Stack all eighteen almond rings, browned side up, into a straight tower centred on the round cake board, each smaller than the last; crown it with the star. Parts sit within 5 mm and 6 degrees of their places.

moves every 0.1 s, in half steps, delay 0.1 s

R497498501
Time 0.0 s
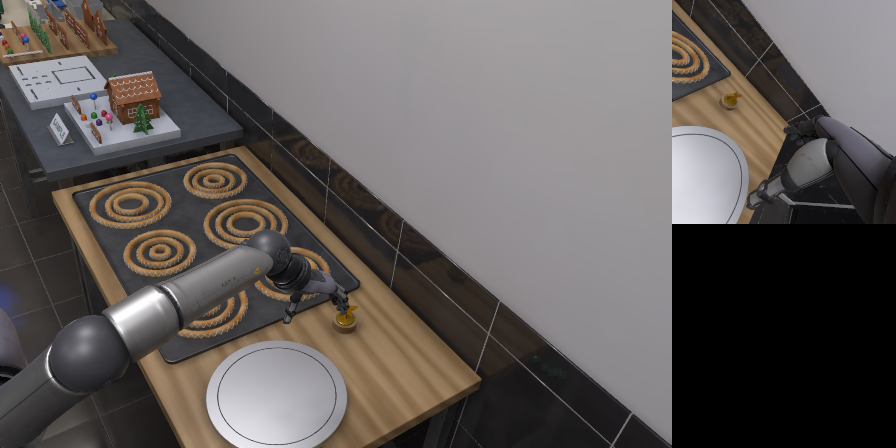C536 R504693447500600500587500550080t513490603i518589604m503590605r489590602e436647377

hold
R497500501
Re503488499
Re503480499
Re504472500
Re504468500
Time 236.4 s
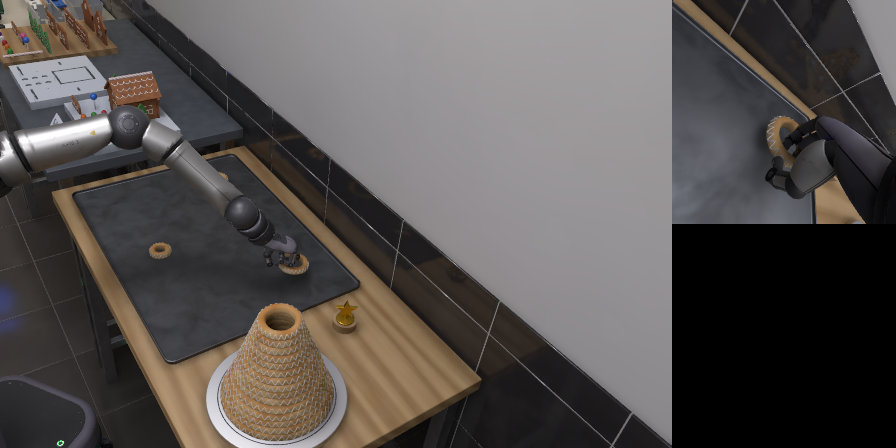C536 R486741532500600500597500523004t515526590i515550592m506537555r491534549e403657535

R495380408
R495382404500502500500m500501498r500501499
R495384404500502500500
R494386401500504500500
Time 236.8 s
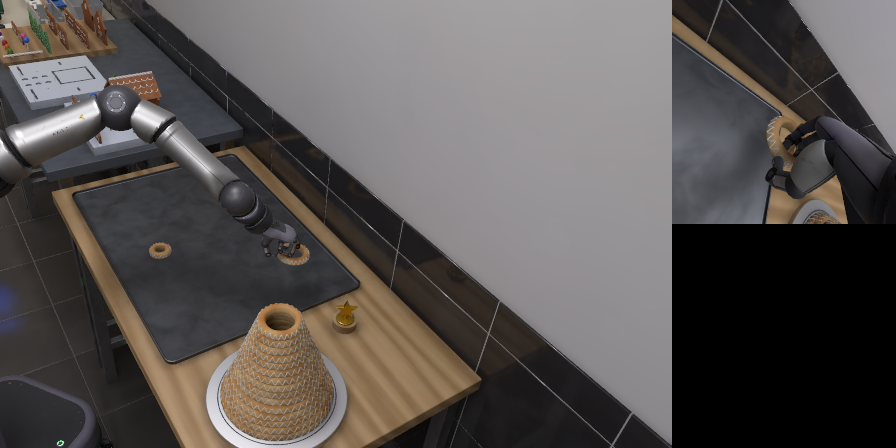C536 R486723518500600500598500522005t515526590i515550592m506538553r491535548e401644531

R496388397
R496392393
R496398386
R494408381500502500500e506472439
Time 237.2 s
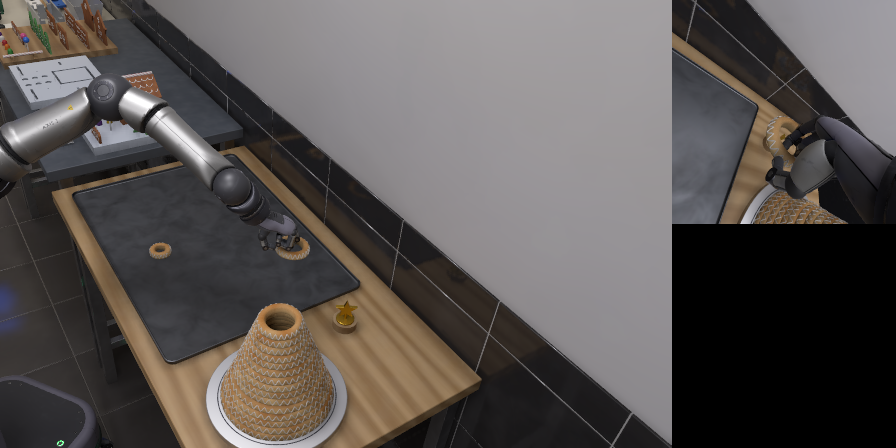C536 R485705502501600500598499521005t515526590i515550592m506538552r491536548e400636525

R495418375e510480430
R494432368500504500500e516490421
R494448361e519502414
R496466358e520514406
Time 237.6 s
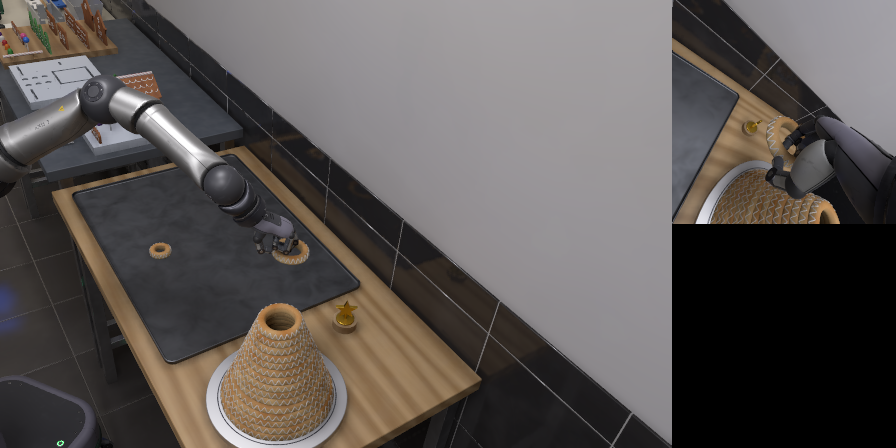C536 R485692482501600500598499519005t515526590i515550592m506538552r491536548e401632515

R496482358498502499500e521524400
R495494366
R496500378498502499500
R495506395
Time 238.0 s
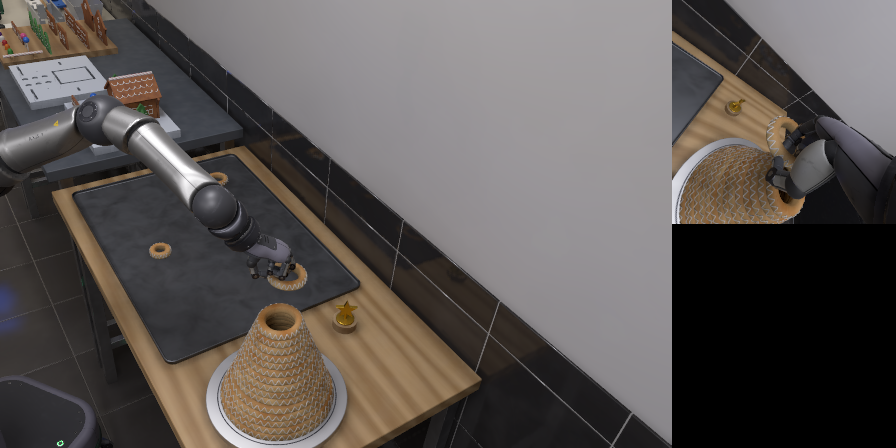C536 R485689459501600500598499518005t515526590i515550592m506538552r491536548e404635500

R496510411500502500500e512554429
R494522440
R493532466
R493534486t500507498i502491495r500501499
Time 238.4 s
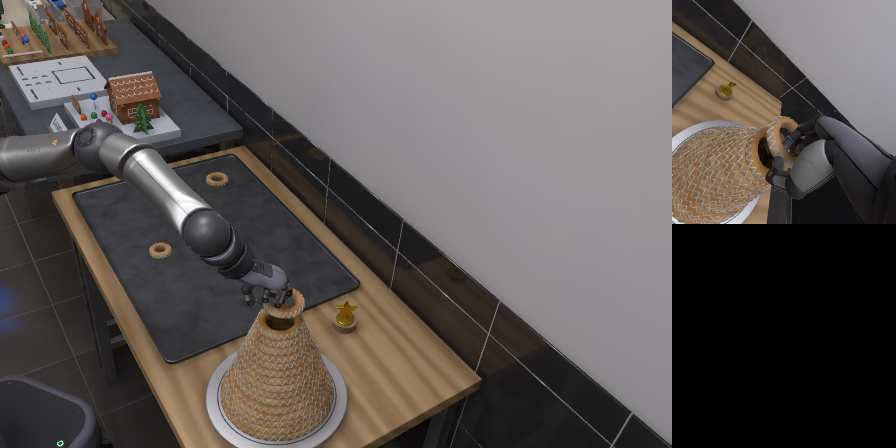C536 R484692445500600500598500517005t515526590i515550592m506538552r491536548e406642488

R493526497
R494516499
hold
hold
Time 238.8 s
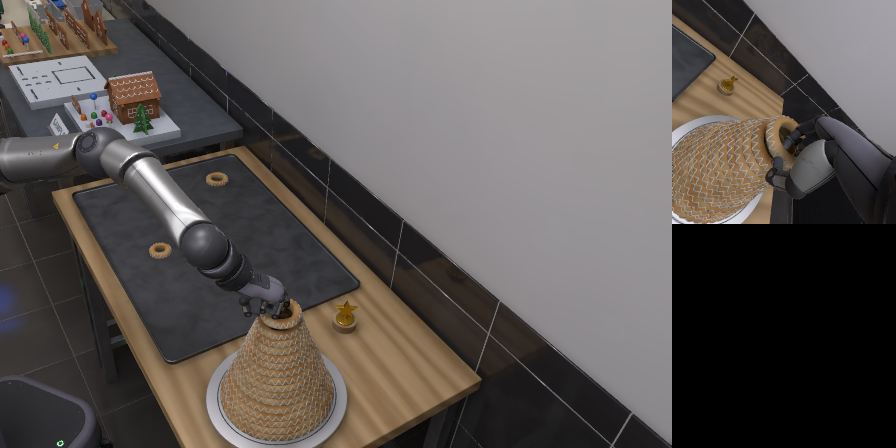C536 R484696444501600500598499517005t515526591i515550592m506538552r491537547e407644487

R498500504
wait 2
R497504501
R497508501
R497508501
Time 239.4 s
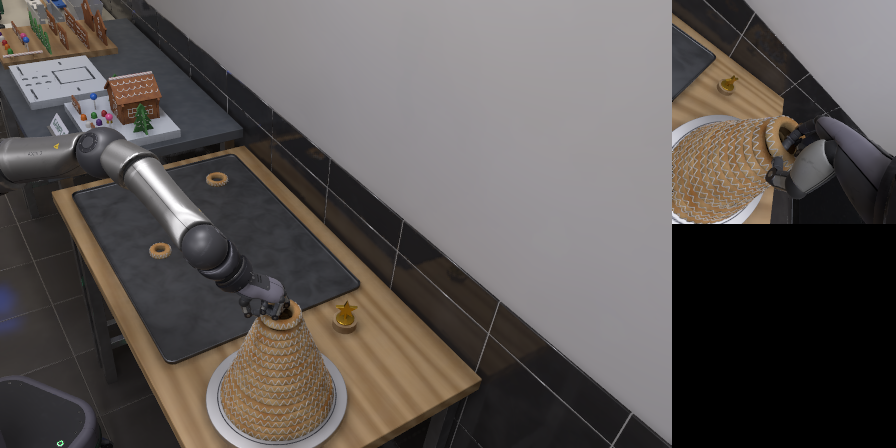C536 R484696444501600500598499517005t515526591i515550592m506538552r491537547e407644488

hold
hold
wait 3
R498498504
hold
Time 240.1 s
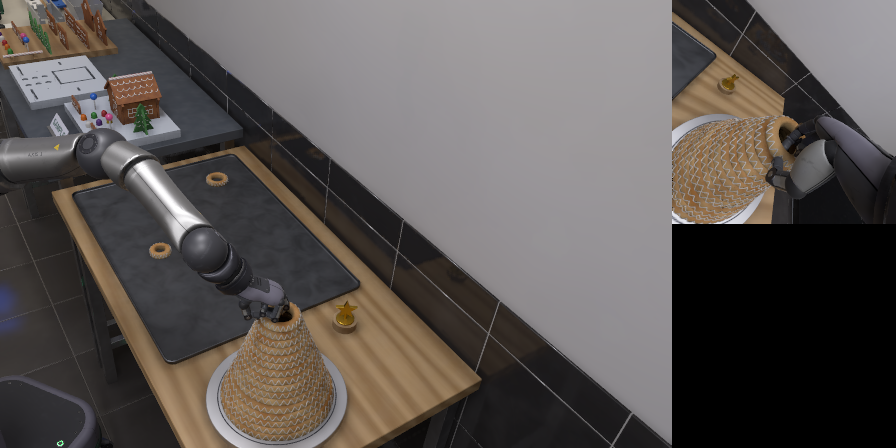C536 R484698444501600500598499517005t515526591i515550592m506538552r491537547e407645487

hold
R498498504
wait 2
R497500503t500504499i501495498
Rt499500500i500499500
R497486503t500498500i500502500
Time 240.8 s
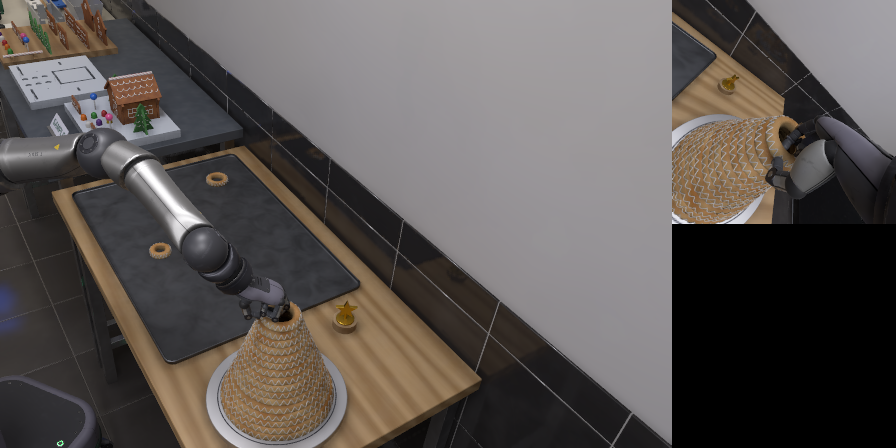C536 R484698444501600500598499517005t515526591i516550592m506538552r491537547e407645488

R497472501t500497500i500503500
R499472502t500496500i499504499
Rt500497500i499505500m500499503r500499502
Rt500499500i499504500m500499506r500499504
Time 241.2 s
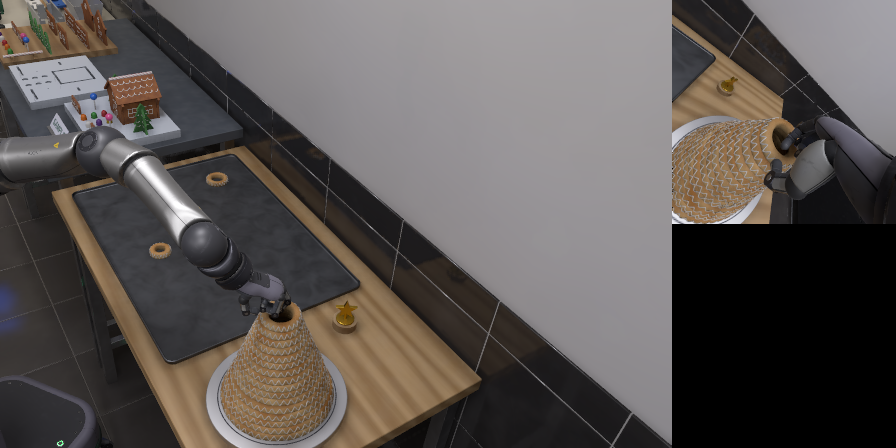C536 R484695444501600500598499517011t514522591i515554592m506538552r491537547e407644488

Rm500498506r500499504
Rm500500505r500499505
Rm500500504r500499504
R497496503i500500499r500499504
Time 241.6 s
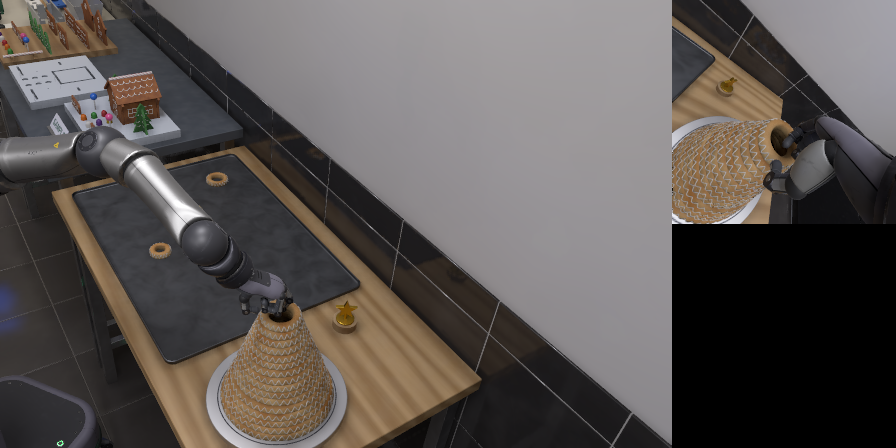C536 R484694444501600500598499517012t514522591i514557592m506536559r491535552e407644488

R495484506m500500502
R493470516
R486466542498496499500
R477472571500492500500
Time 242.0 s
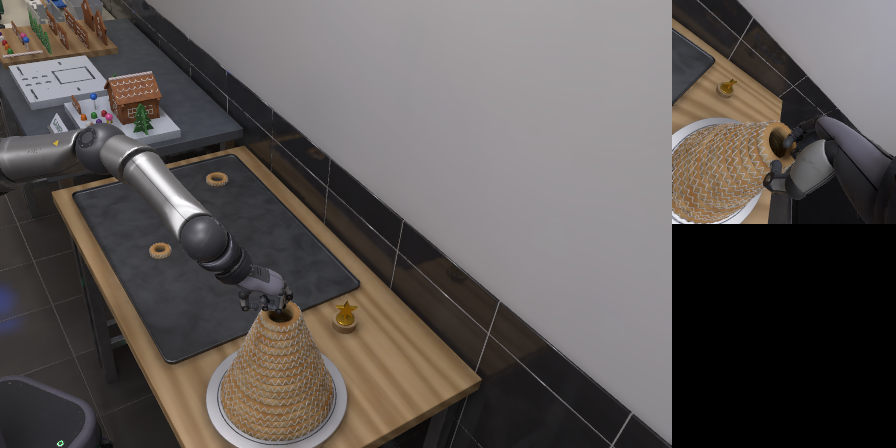C536 R483692445501600500598499517012t514522591i514557591m506536562r491534555e406643489

R467484603500486500500
R461494625499484502500
R457500639499480502500
R456502642499480502500e460450598
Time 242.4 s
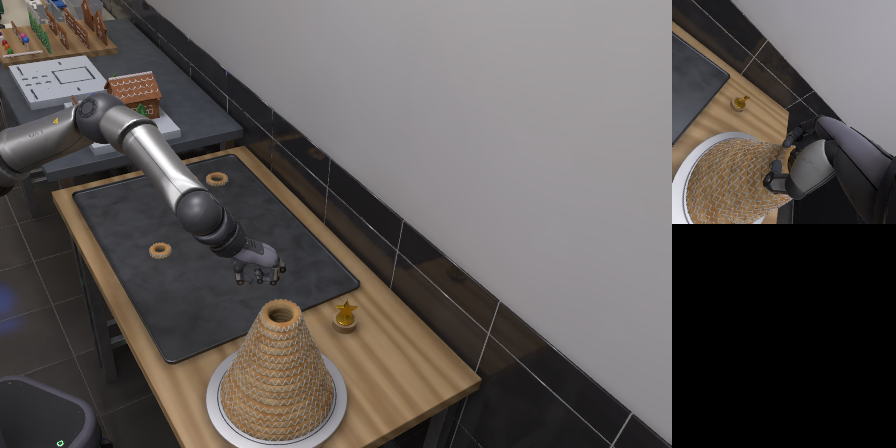C536 R479689461501600500597499524012t514522591i514557591m506536562r491534555e404634501

R453504643499480502500
R454502642500480500500
R454504642500480500500
R454504642502480501500
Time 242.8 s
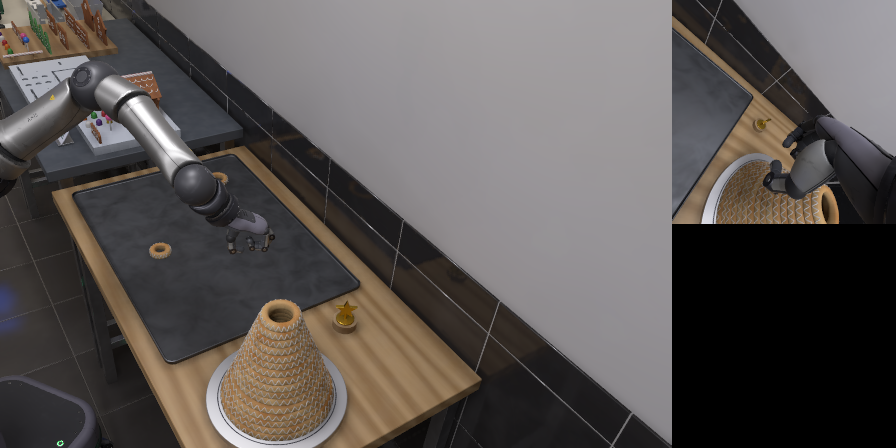C536 R472690483501600499594499534012t514522591i514557591m506536562r491534555e397627517

R454508642501480503500
R455510640501480503500
R455514640500480500500
R455516640500480500500e443492562
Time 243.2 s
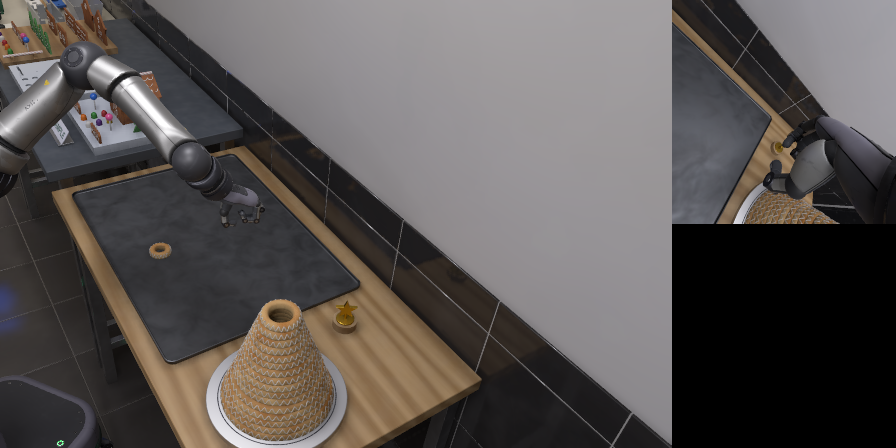C536 R465691506501600500590500544012t514522591i514557591m506536562r491534555e388623530

R455522640500480500500
R455524638500480500500
R456530636500480500500
R456534636500480500500
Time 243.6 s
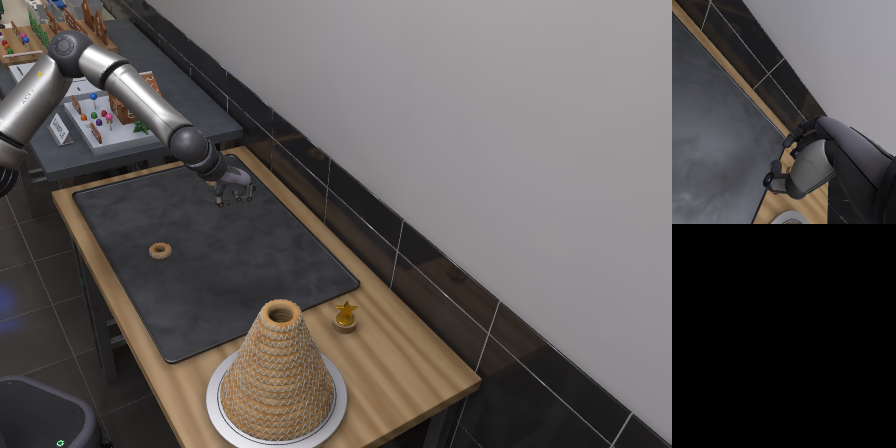C536 R458695528501600499584500554012t514522591i514557591m506536562r491534555e379623541

R454538635502480501500
R455542633502480501500
R456544632502480501500
R457548630500480500500
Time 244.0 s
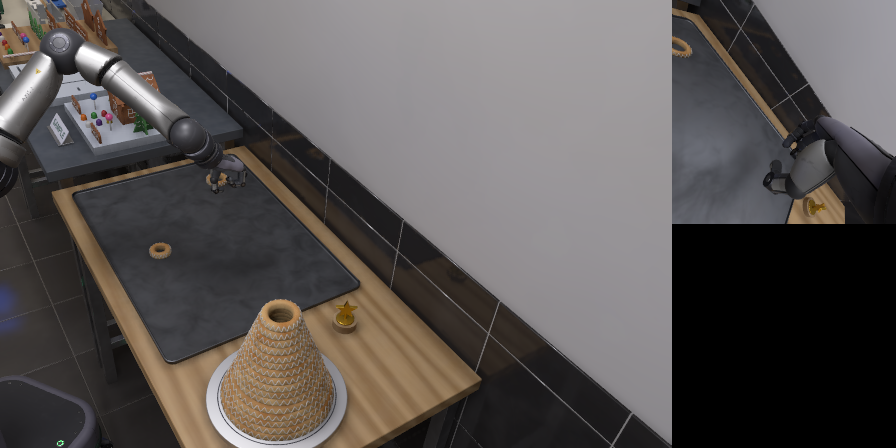C536 R452701549501600500578500563012t514522591i514557591m506536562r491534555e371625549

R457552630500480500500
R457556630500480500500
R458558628500480500500
R459560626500480500500
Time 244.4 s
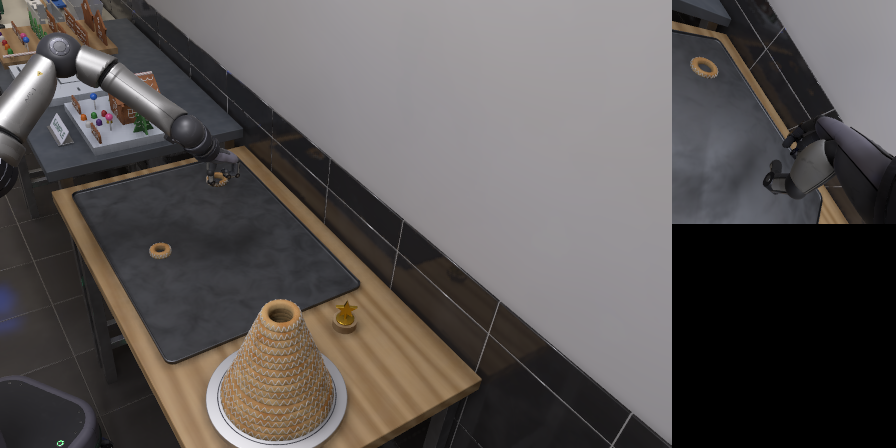C536 R445710570501600499570500571012t514522591i514557591m506536562r491534555e366630556

R459562626502480501500
R459562626502480501500
R459564624502480501500
R459564624501480498500
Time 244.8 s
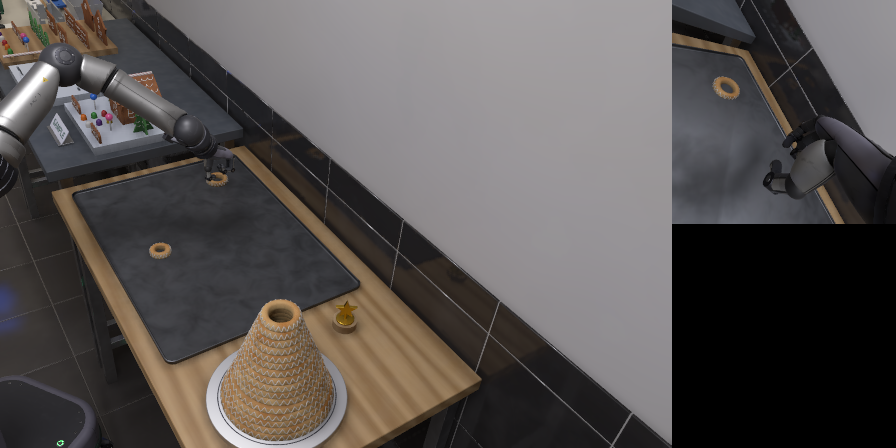C536 R439720590500600500562500578012t514522591i514557591m506536562r491534555e363638561

R458564623501480498500
R458564623501480498500
R458566622502480501500
R461570616502482501500
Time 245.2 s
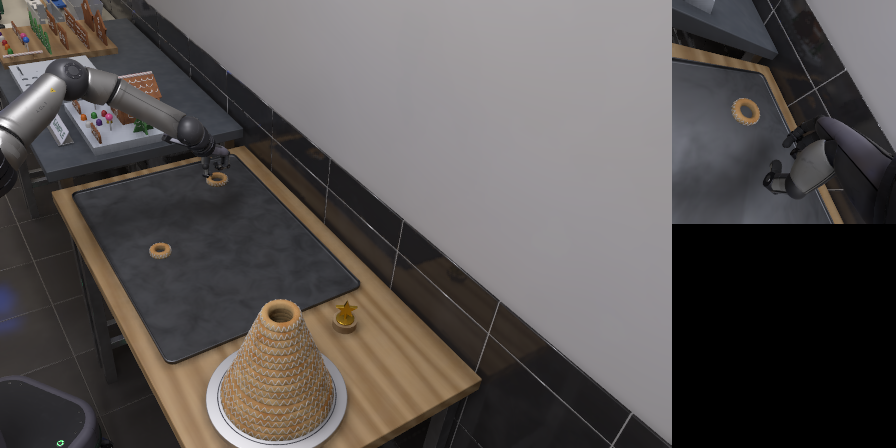C536 R433731610501600499553500585012t514522591i514557591m506536562r491534555e363648565

R466572599502482501500
R474572578501486498500
R482562549501490498500
R489550526
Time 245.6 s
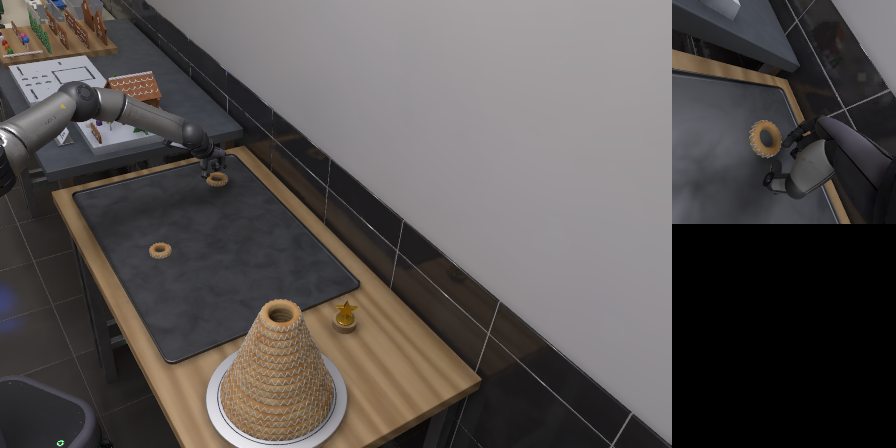C536 R428742626500600499545500589012t514522591i514557591m506536562r491534555e365662567

R493530510
R496514505
hold
hold
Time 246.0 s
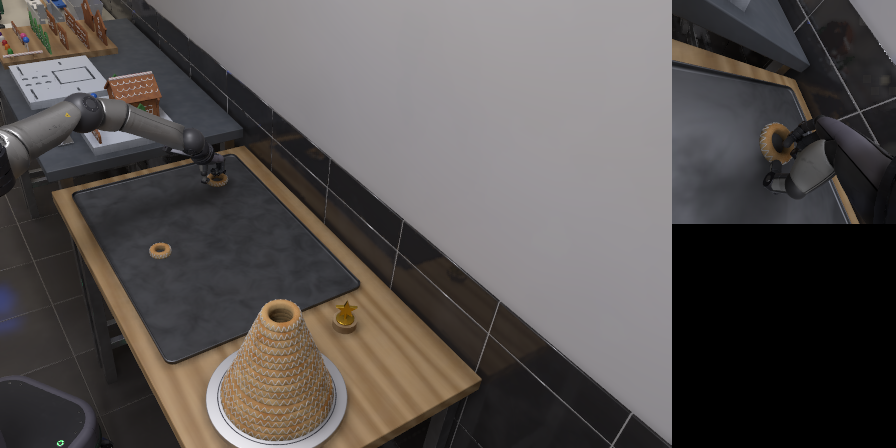C536 R427748628501600500544500590012t514522591i514557591m506536562r491534555e367668567

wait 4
R497496497
R498496495
hold
hold
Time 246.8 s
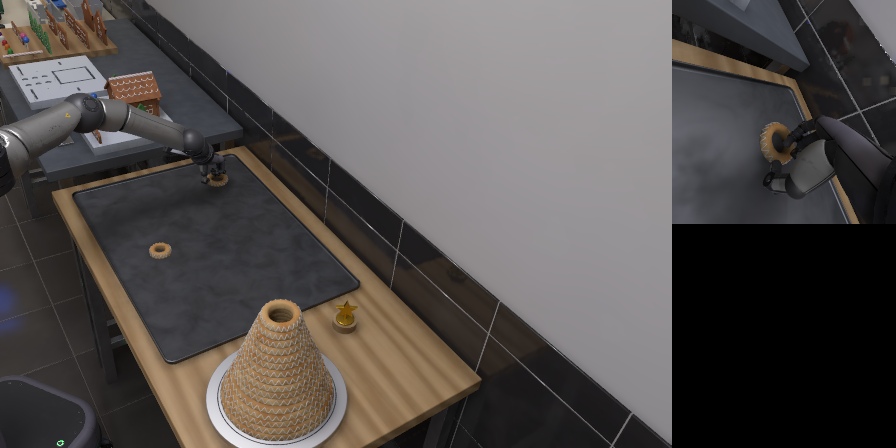C536 R428748628501600500544500590012t514522591i514557591m506536562r491534555e367668567

hold
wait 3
R497514501
R497528503501502503500
R498536504
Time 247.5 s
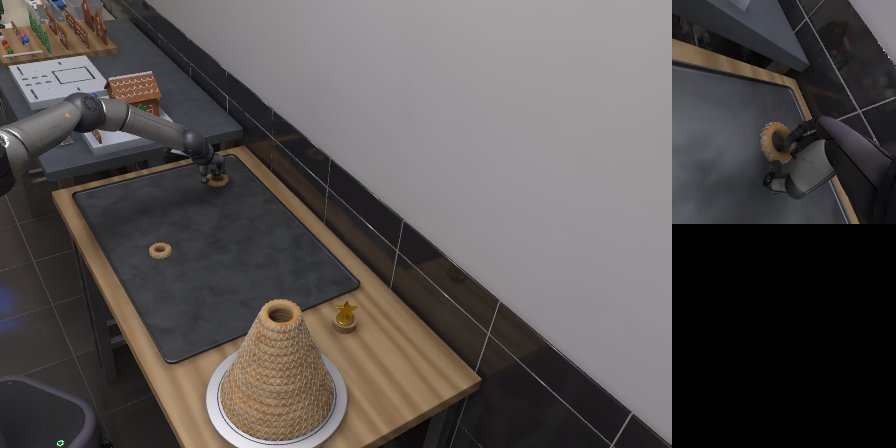C536 R427748628501600500544500590012t514522591i514557591m506536562r491534555e367669567

R499530502
R498518499500500500500
hold
hold
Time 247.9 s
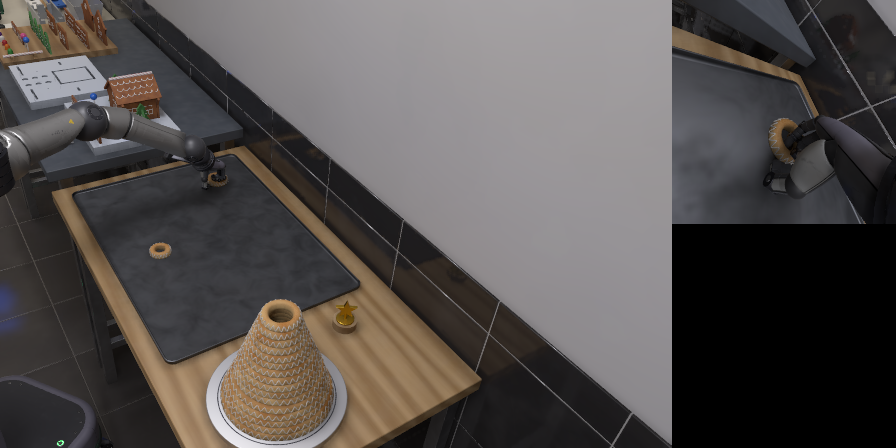C536 R428753628499600500544500590012t514522591i514557591m506536562r491534555e369673566

hold
hold
Rt500505500i500496501
hold
Ri500495501
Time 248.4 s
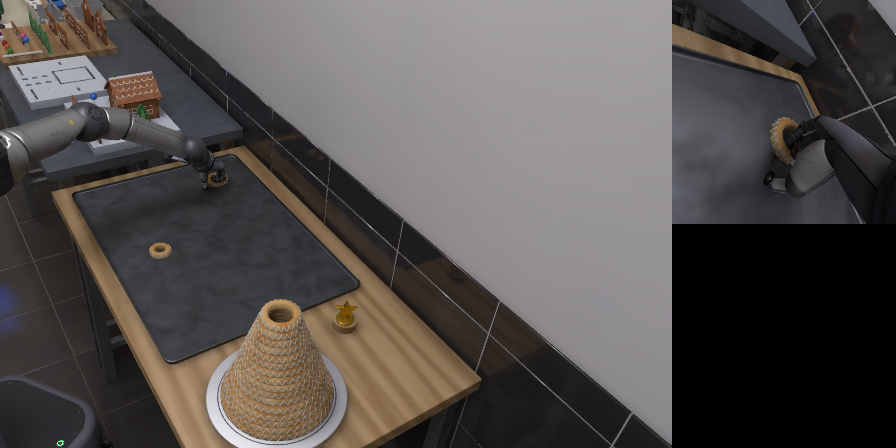C536 R427754628500600500544500590009t514524591i514555591m506536562r491534555e369673566

R498500499i500495500
Ri501495500
Rt500498499i500499499
Rt500502498i500498498m500500499r500500499
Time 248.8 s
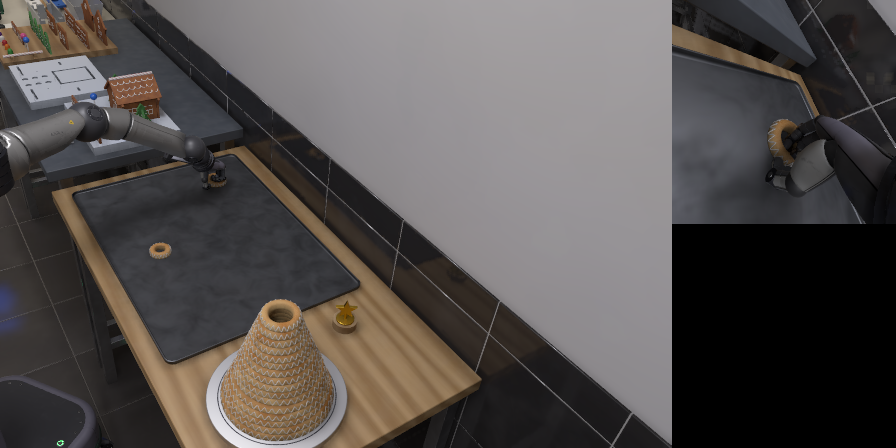C536 R427753628500600500544500590005t514526591i515551592m506536562r491534555e369673566

Rt501505497i501495497m500500497r500500497
R498492499
R498480499t501506498i501494498m500500497
R500460496m500500497r500500498
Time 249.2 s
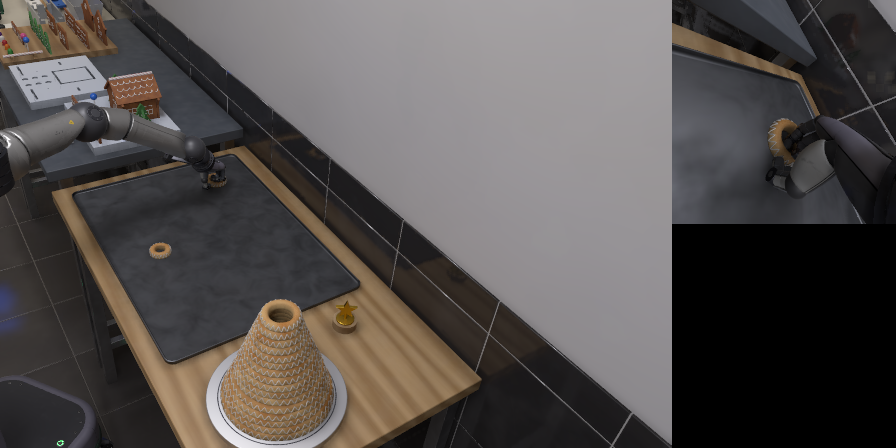C536 R427754628499600500544500590004t515527589i515550591m506536559r491534553e369674566

R501438487501504498500i501494498r500500498
R507422466501508498500t500507497i501493497m500500497r500500498
R516414435500512500500r500500498
R526412409500516500500
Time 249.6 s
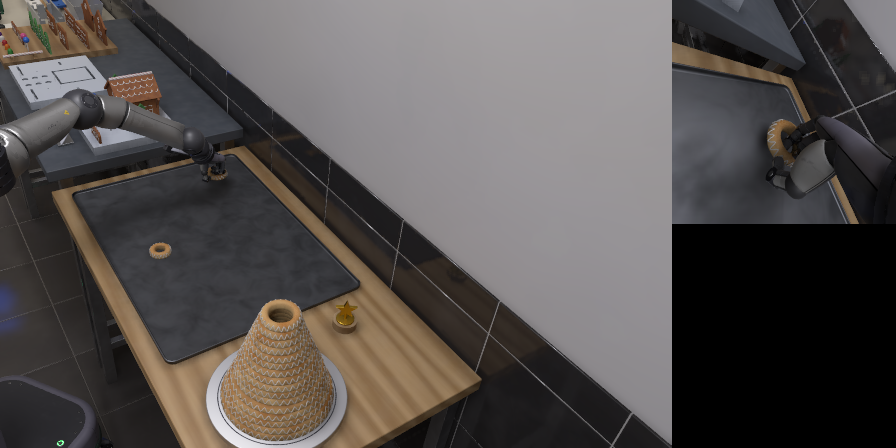C536 R428744626500600500546500589004t515527590i515550591m506537556r491534550e367666567

R532416389500518500500m500500498r500501498
R534420381500520500500
R533422377500520500500e489422482
R533422377498520499500t501507498m500501499r500501499
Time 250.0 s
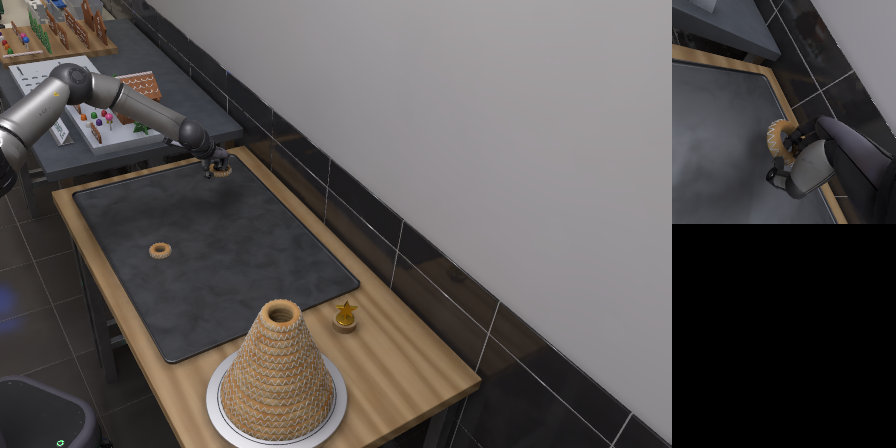C536 R434731609500600501555499584004t514527590i515550592m506537554r491535548e364651566

R533422377497518501500
R535422378497518501500
R535422378500520500500
R535424378500520500500
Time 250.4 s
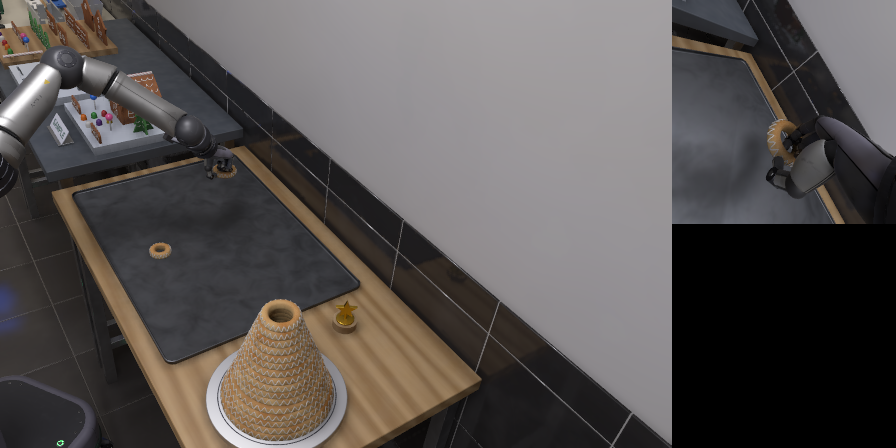C536 R440719590500600500563500577004t515527590i515550592m506537553r491536547e363640562

R534426375500520500500
R534428375500520500500
R535430373500520500500
R538434372500520500500
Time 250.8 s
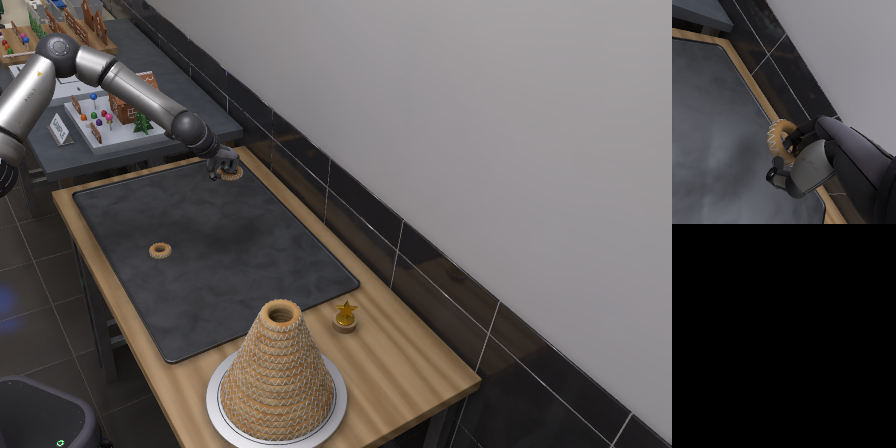C536 R446708570500600501571499570004t515527590i515550592m506537553r491536547e365631556

R539438370499518502500
R539442369497518501500
R539446369498520499500
R538452366500520500500
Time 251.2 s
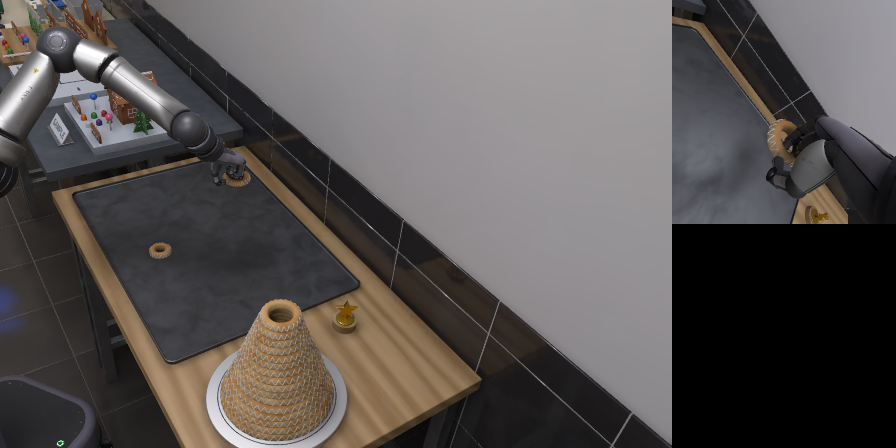C536 R453698549500600500578500562004t515527590i515550592m506537553r491536547e370624549

R538456366500520500500
R539460364500520500500
R540464362498520499500
R541470360498520499500
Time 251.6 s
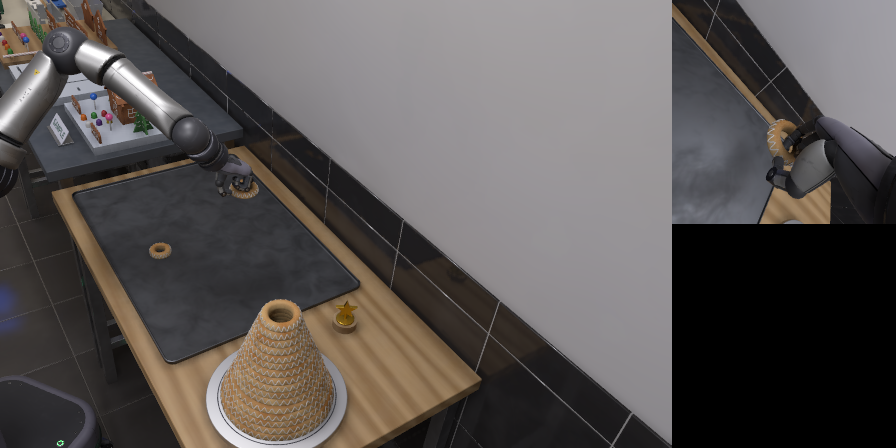C536 R459691528500600501585500553004t515527590i515550592m506537553r491536547e376621541

R541474360500518500500
R541480360500518500500
R541486360500520500500
R541490360498520499500
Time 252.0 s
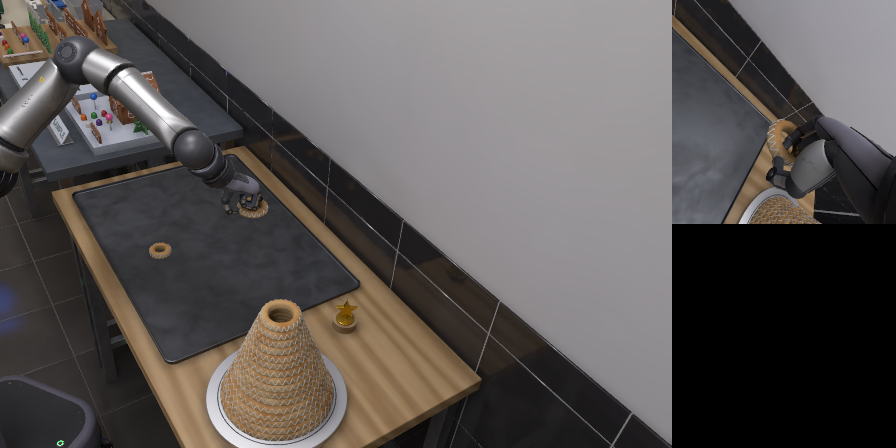C536 R466687506500600501590500544004t515527590i515550592m506537553r491536547e385621531

R541494360498520499500
R542498359498520499500
R542500359500520500500
R541500360500520500500
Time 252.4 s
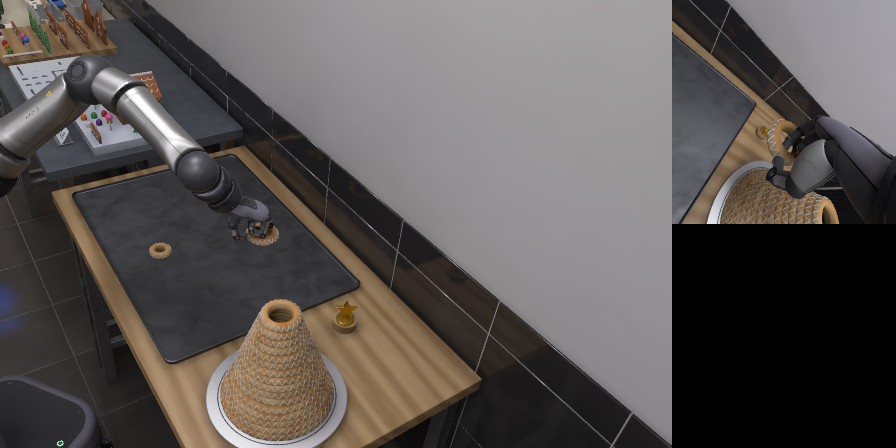C536 R473686483500600500594500534004t515527590i515550592m506537553r491536547e395625519

R540500362500518500500
R537500370499518497500
R535500378499516497500
R531502393499516497500
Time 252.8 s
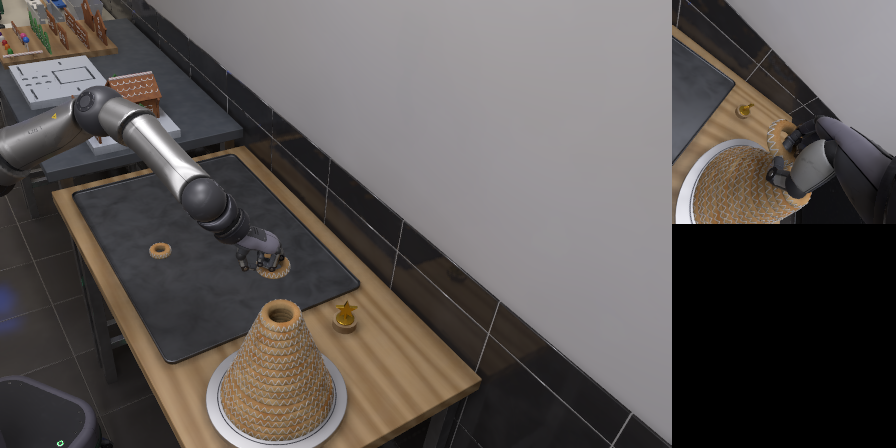C536 R480687461500600501597500524004t515527590i515550592m506537553r491536547e402632503

R527506407498514499500
R519514429
R510526454
R503530475
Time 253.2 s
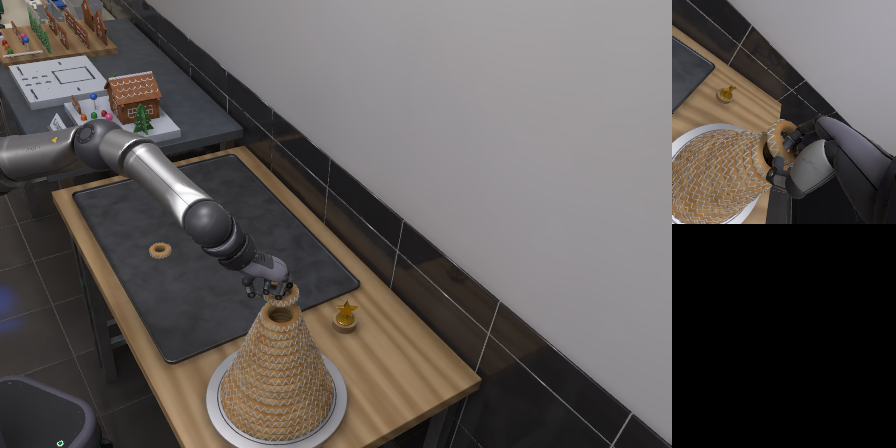C536 R485688446500600500598500517004t515527590i515550592m506537553r491536547e406641489

R498528490
R496520498
hold
hold
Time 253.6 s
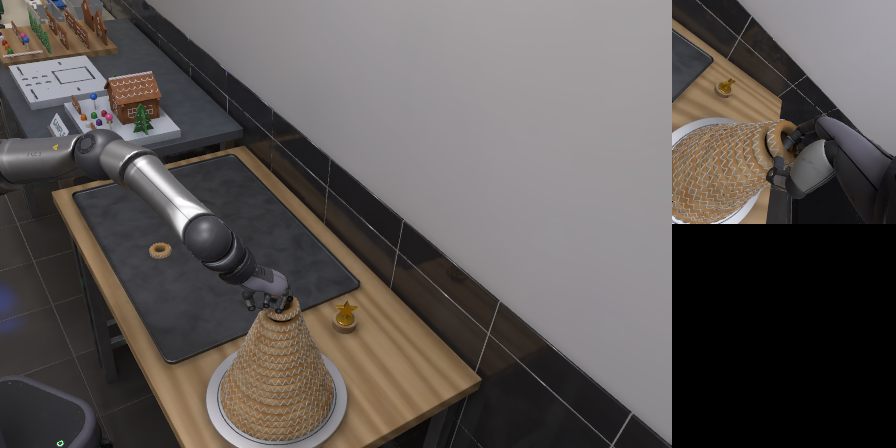C536 R485692444500600500599500517004t515527590i515550592m506537553r491536547e406644486

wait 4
R498498504
R498498505
hold
hold
hold
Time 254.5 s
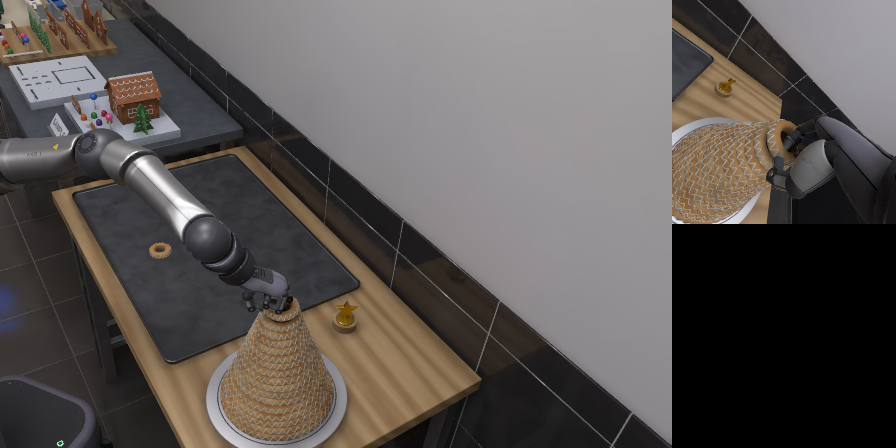C536 R485693445500600500599500517004t515527590i515550592m506537553r491536547e406644487

hold
R497504501
R497510501
hold
hold
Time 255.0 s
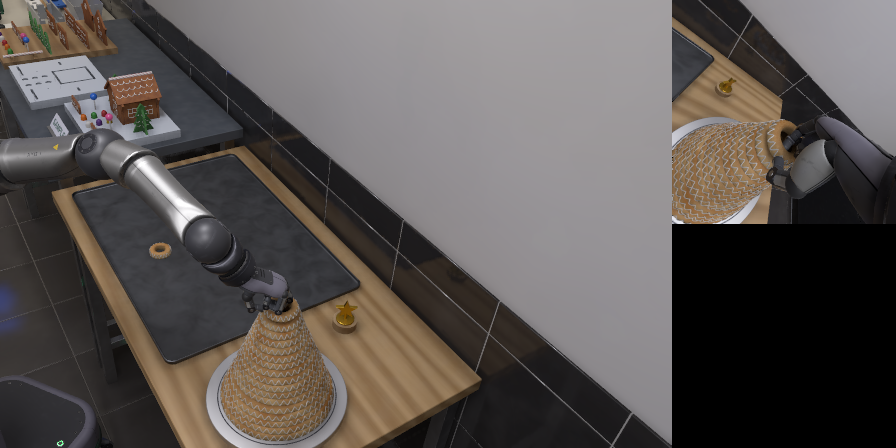C536 R485694445500600500599500517004t515527590i515550592m506537553r491536547e406644487

hold
hold
R497500503t501505498i501494497
Rt500502499i500498499
R497486501t500499500i500501500
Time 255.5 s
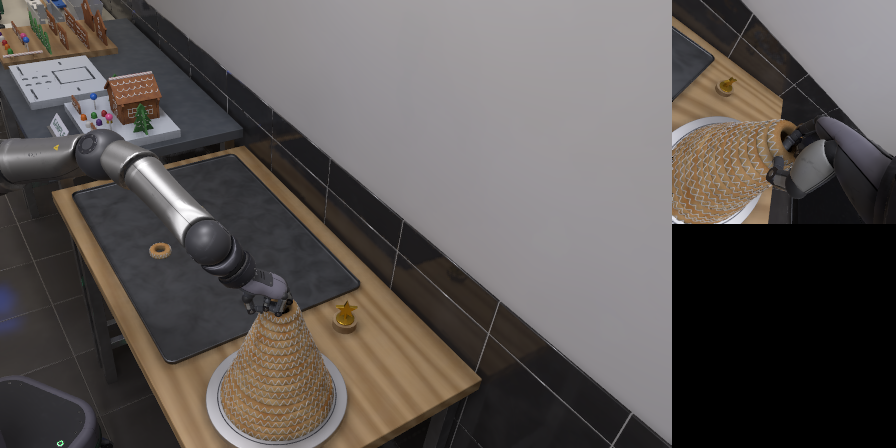C536 R485694444500600500599500517004t515527590i515550592m506537553r491536547e407645487

R497472501t500498500i500502500
R497472501t500496500i500503500
Rt500495501i500504500
Rt499497500i499505500m500499504r500499503
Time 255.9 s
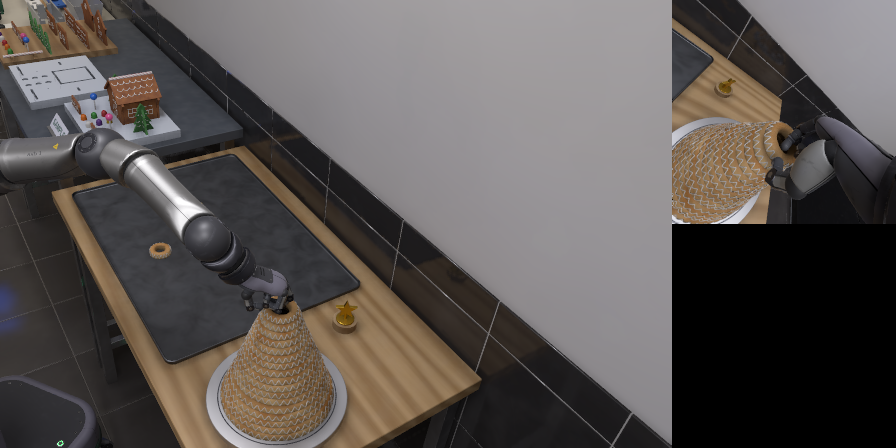C536 R485692444500600500599500517007t515525590i515552592m506537553r491536547e406644487

R498496504m500499506r500499504
Rm500499507r500499505
Rm500500505r500499504
R497496503m500500503r500499504
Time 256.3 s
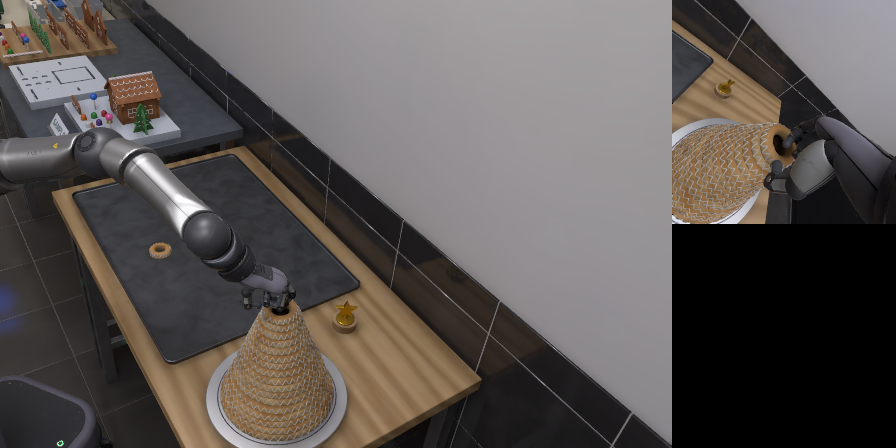C536 R485691445500600500599500517012t514522590i514557592m506536559r491535551e406644487

R495484506
R492470514m500500501
R479468537500492500500
R464474565500484500500t501500500
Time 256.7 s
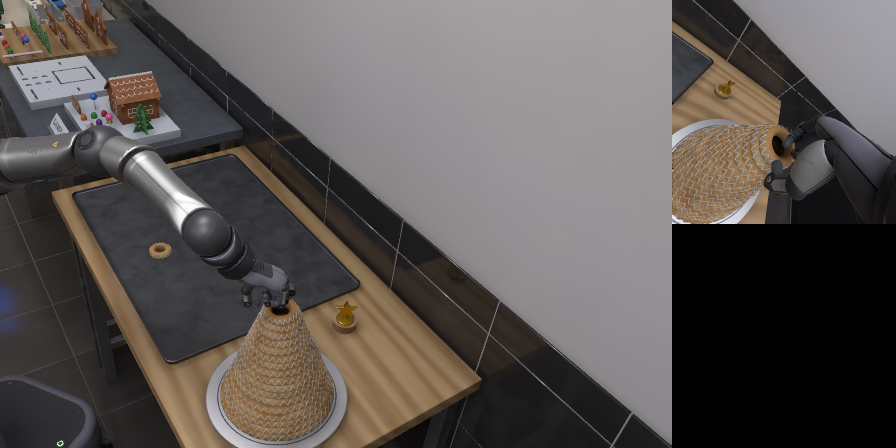C536 R484689445500600500599500517012t514522590i514557592m506536562r491534555e406643488

R448486595500474500500
R438494614500466500500
R430502626500462500500
R428504630499460502500
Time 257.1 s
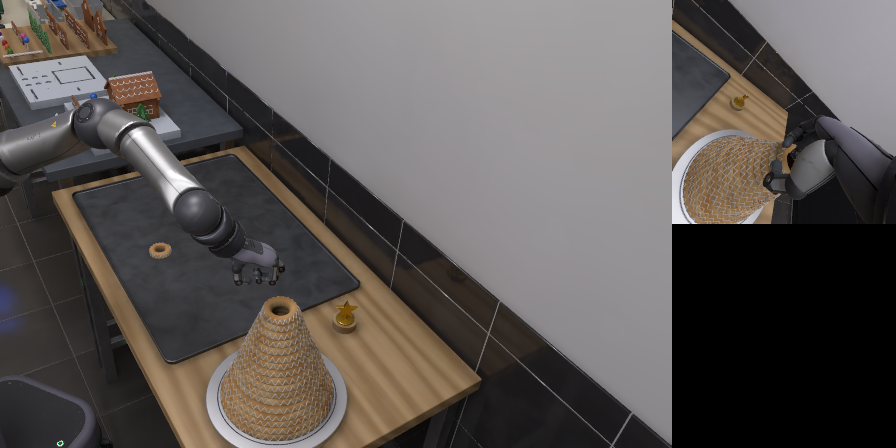C536 R478686457501600500596499528012t514522590i514557592m506536562r491534555e403634499

R426510629501458503500
R425514628501458503500
R422522625502458501500
R422528620500460500500
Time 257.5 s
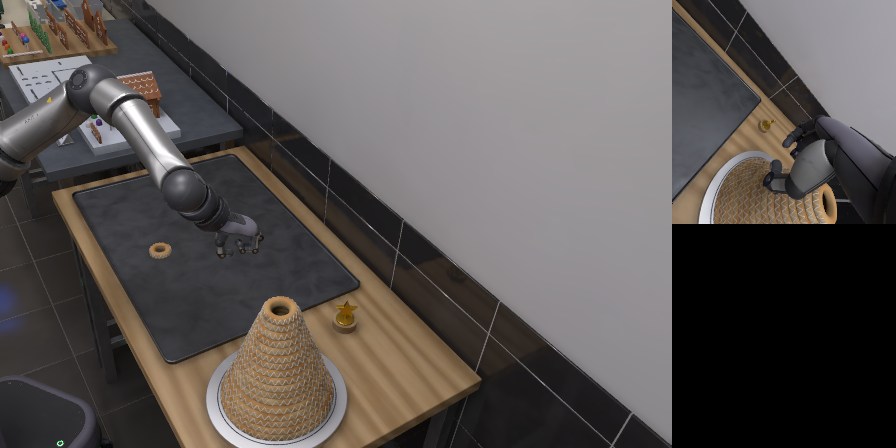C536 R467688477500600500587500548012t515522590i514557592m506536562r491534555e397625514

R420538615500460500500
R417546612499460502500
R415556606501460503500
R415562602501460503500
